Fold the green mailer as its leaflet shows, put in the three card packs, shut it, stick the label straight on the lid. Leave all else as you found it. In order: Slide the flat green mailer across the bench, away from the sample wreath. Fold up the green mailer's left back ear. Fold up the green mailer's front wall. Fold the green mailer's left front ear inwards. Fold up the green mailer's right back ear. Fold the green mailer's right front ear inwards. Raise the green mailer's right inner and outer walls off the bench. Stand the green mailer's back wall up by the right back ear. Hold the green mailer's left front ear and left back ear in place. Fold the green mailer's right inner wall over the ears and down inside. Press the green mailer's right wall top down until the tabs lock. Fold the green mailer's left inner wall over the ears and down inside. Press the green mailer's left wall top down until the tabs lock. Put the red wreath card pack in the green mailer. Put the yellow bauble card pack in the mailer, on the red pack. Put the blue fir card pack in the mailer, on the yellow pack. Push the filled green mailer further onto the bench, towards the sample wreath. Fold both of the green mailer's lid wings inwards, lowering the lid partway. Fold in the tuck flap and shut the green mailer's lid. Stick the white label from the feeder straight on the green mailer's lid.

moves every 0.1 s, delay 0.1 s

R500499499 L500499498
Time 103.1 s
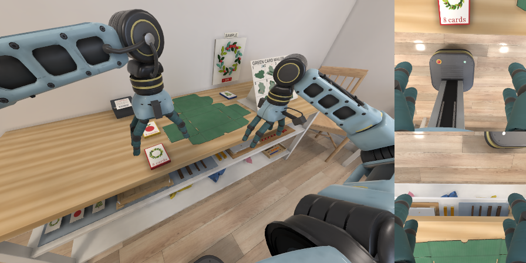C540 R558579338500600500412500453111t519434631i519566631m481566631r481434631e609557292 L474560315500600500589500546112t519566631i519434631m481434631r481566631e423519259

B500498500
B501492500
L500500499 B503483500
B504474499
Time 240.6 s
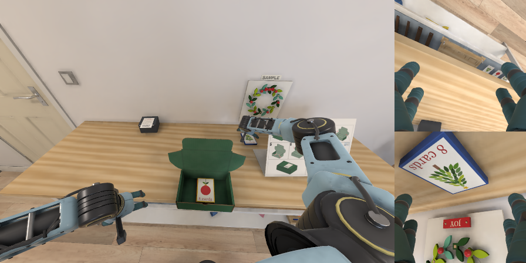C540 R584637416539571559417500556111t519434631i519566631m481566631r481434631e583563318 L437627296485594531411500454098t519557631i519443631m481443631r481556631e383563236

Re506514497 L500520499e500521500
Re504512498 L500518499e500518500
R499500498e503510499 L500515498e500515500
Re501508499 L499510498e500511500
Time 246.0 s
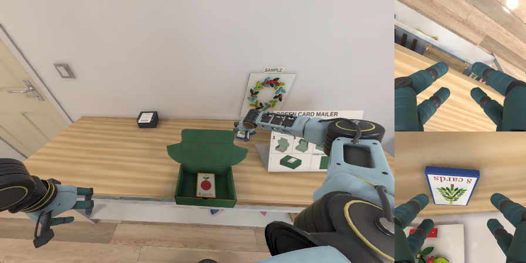C540 R570628407514579560403500523079t518452631i519547631m481547631r481453632e595558309 L410606288491598518411501454027t519521631i519478631m481479631r481522631e375554212

R516514525500508500500 L476481492496500499500
R514513522501507500500t500494500i500506500m500506500r500494500 L479483492497500499500
R509508514 L487489494
hold
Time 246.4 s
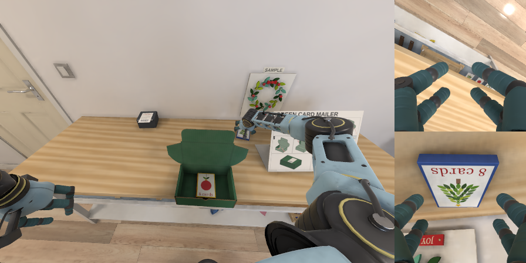C540 R576634416520579558405500532089t518447631i519552631m481553631r481447632e587561316 L401599286493599513411500454027t519521631i519478631m481479631r481522631e375552208

hold
R501501499
R501507501
R501512502
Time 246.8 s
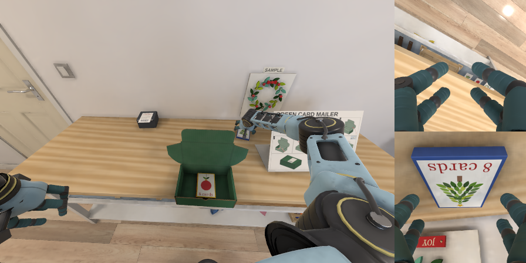C540 R577635418521579558406500534097t518443631i519556631m481557631r481443632e585562317 L400598285494599513411500454027t519521631i519478631m481479631r481522631e375552207

R500512502
R501507500
R500503499
hold
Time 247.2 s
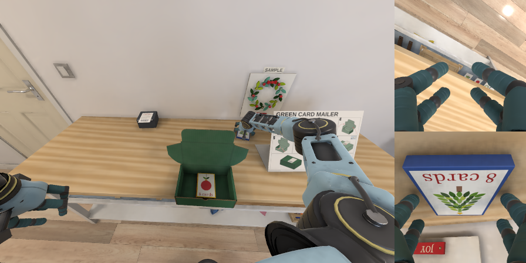C540 R577639418521579558406500534097t518443631i519557631m481557631r481443632e583564318 L400598285494599513411500454027t519521631i519478631m481479631r481522631e375552207

hold
Rt500508500i500492500m500492500r500507500
Rt500512500i500489500m500488500r500511500
Rt500512500i500489500m500489500r500511500
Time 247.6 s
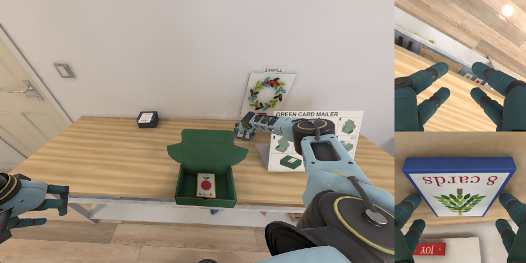C540 R577639419521579558406500534089t518447631i519553631m481553631r481446632e582564318 L400598285494599513411500454027t519521631i519478631m481479631r481522631e375552207

Rt500511500i500489500m500489500r500510500
Rt500501500i500501500m500489500r500510500
Rt500499500m500489500r500510500
Rt500501500i500499500m500500499r500501500
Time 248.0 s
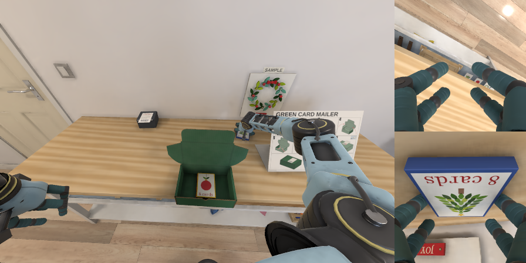C540 R577639419521579558406500534077t518454631i519548631m481540631r481459632e582564318 L400598285494599513411500454027t519521631i519478631m481479631r481522631e375552207

Rt500506500i500490500m500496499r500503499
Rt500511500i500483500m500490499r500509499
Rt500513499i500480499m500486498r500514498
R500497499m500489499r500511499
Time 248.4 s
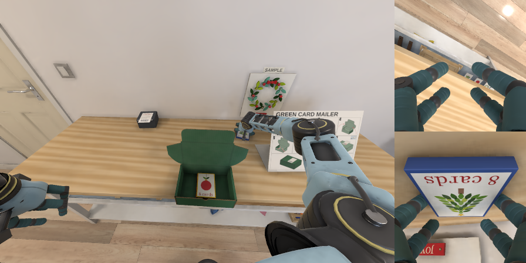C540 R577639419521579558406500534074t518455631i519547631m481532630r481466631e582564318 L400598285494599513411500454027t519521631i519478631m481479631r481522631e375552207

R500492499t500516499i500478498m500490498r500510498
R497485497500499500500i500477498
R488478494500497500500
R480475488500494500500
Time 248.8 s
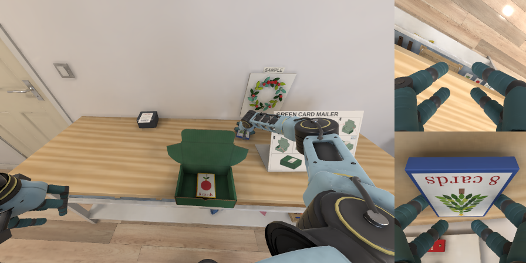C540 R577636418520579558406500533073t518457631i519546631m481521629r481477629e583563318 L400598285494599513411500454027t519521631i519478631m481479631r481522631e375552207

R478476479500493500500
R480480469500492500500
R483484463500492500500
R485487459500492500500
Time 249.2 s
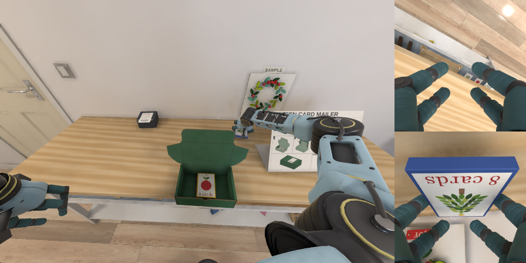C540 R569628409515578560403500524073t518457631i519546631m481520628r481478629e593559311 L400598285494599513411500454027t519521631i519478631m481479631r481522631e375552207

R485487459500492500500
R485488459499492500500
R484488459499492500500
R486489463499493500500
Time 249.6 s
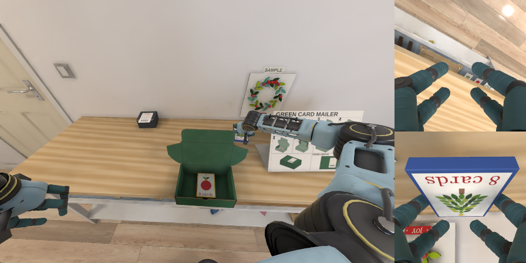C540 R564624397510578561401500516073t518457631i519546631m481520628r481478629e600558304 L400598285494599513411500454027t519521631i519478631m481479631r481522631e375552207

R491492475
hold
R499499496500499500500
hold
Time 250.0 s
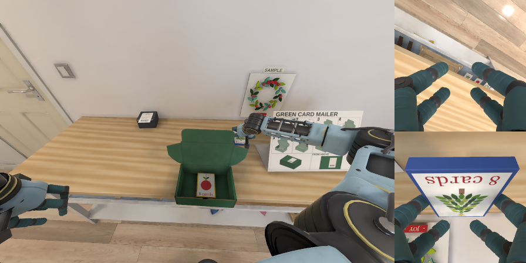C540 R561622389507579561401500511073t518457631i519546631m481520628r481478629e605557299 L400598285494599513411500454027t519521631i519478631m481479631r481522631e375552208

hold
hold
R498499499 B500500499
R496499500500499501500 B500500497
R494499501 B500500495
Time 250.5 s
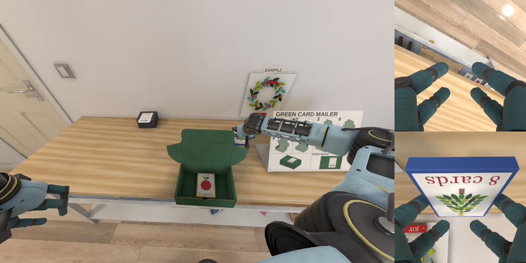C540 R560622389507579562401500510073t518457631i519546631m481520628r481478629e605557299 L400598285494599513411500454027t519521631i519478631m481479631r481522631e375552207

R491499502500498500500 B500500494
R489499503 B500500492
R486499503500498500500 B500500490
R484499504500497500500 B500500489
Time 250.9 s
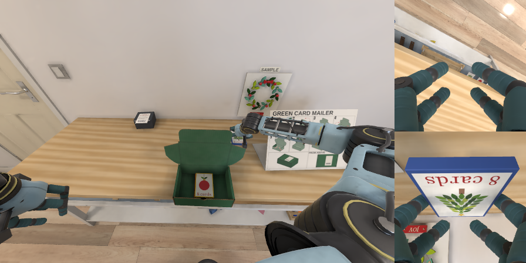C540 R557622390505579562400500508073t518457631i519546631m481520628r481478629e603557301 L400598285494599513411500454027t519521631i519478631m481479631r481522631e375552207

R482499504500497500500 B500500488
R479499504500496500500 B500500486
R478499504500496500500e488498514 B500500484
R475499505500496500500e487497515 B500500483
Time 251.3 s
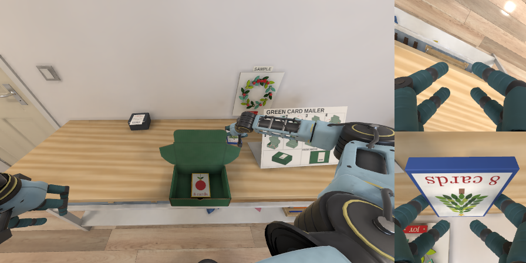C540 R550622392503579561400500504073t518457631i519546631m481520628r481478629e600558305 L400598285494599513411500454027t519521631i519478631m481479631r481522631e375552207

R473499505500496500500e485496516 B500500482
R472499505500495500500 B500500481
R470499505500495500500 B500500480
R469499504501495501500 B500500479
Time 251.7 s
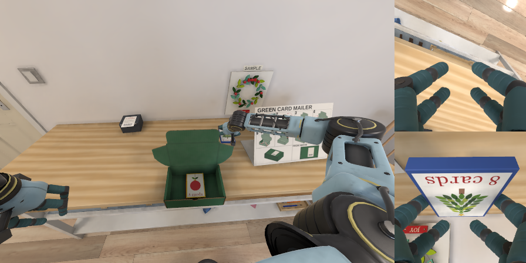C540 R541622394499579561400500499073t518457631i519546631m481520628r481478629e595557310 L400598285494599513411500454027t519521631i519478631m481479631r481522631e375552206

R467499504501495501500 B500500478
R466498504500494500500 B500500477
R465498504500494500500 B500500477
R464499503500494500500 B500500476
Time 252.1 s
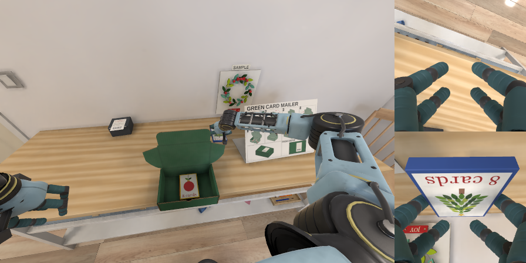C540 R529622396495579561400500492073t518457631i519546631m481520628r481478629e588556315 L400598285494599513411500454027t519521631i519478631m481479631r481522631e375552206

R463500502500494500500 B500500476
R463499501500494500500 B500500476
R463498501500494500500e476498512 B500500476
R463498500500494501500e474499512 B500500476
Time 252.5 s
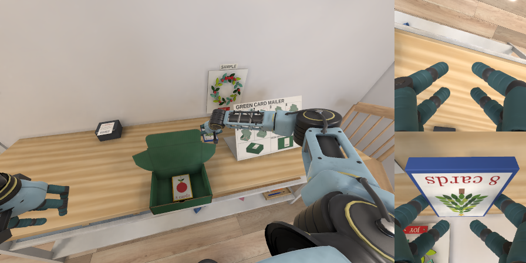C540 R515622397491579561401500485073t518457631i519546631m481520628r481478629e580557320 L400598285494599513411500454027t519521631i519478631m481479631r481522631e375552206

R463499499500494501500e474499511 B500500476
R463499499501494500500e475500509 B500500476
R464499498501494500500e474500509 B500500476
R465499497500494500500 B500500477
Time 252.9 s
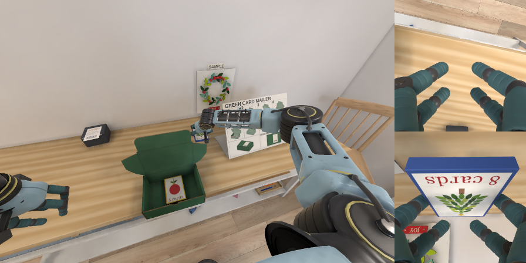C540 R500622398486579560403500477073t518457631i519546631m481520628r481478629e570556324 L400598285494599513411500454027t519521631i519478631m481479631r481522631e375552207

R466499497500494500500 B500500478
R468499497500494500500 B500500479
R469499496500495500500 B500500479
R470499496500495501500 B500500480
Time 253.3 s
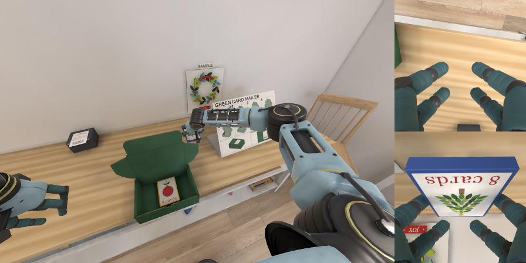C540 R490622397482579559404500470073t518457631i519546631m481520628r481478629e563556327 L400598285494599513411500454027t519521631i519478631m481479631r481522631e375552206

R472499495500496501500 B500500481
R474499495501496500500 B500500483
R476499495501496500500 B500500484
R478499495500496500500 B500500485
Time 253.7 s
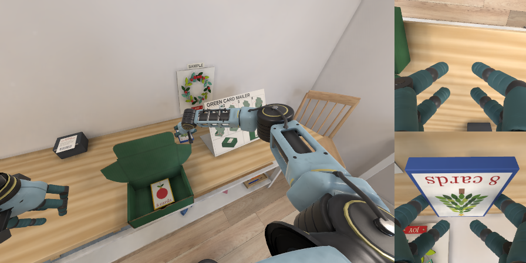C540 R479622396479579558406500465073t518457631i519546631m481520628r481478629e556557328 L400598285494599513411500454027t519521631i519478631m481479631r481522631e375552206

R480499495500496500500 B500500486
R482499496500497501500 B500500488
R484499496500497501500 B500500490
R487499497 B500500492
